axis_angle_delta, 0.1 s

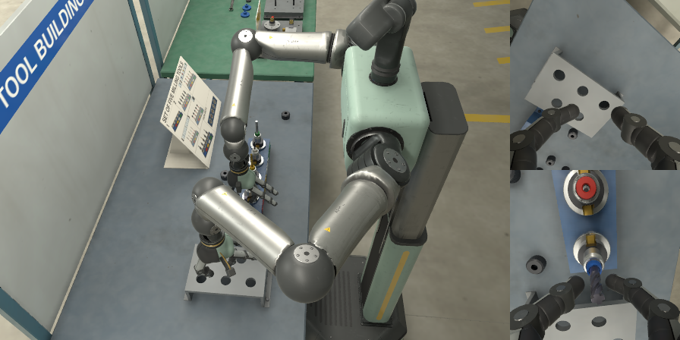R 427 18 179, -6 4 -100, -100 2 6, 21, tips 0 -20 145, 23 101 130, 0 18 147, -23 102 130. L 453 351 315, 1 0 -100, 85 52 1, 32, tips 0 26 145, 23 -103 129, 0 -24 146, -23 -102 129. Base. Camera 259 891 1346, 9 -65 -75, -99 -9 -5

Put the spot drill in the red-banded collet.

right position: 0.2 -0.9 3.6; rotation: 0.45 -0.89 0.13 0.1; gripper: 2.1; thumb: 0.0 0.0 0.0; index: 0.0 0.1 -0.1; ring: 0.0 0.0 0.0
left position: 0.0 0.0 0.0; gripper: 3.2; thumb: 0.0 0.0 0.0; index: 0.0 0.0 0.0; middle: 0.0 0.0 0.0
base: 0.0 0.0 0.0
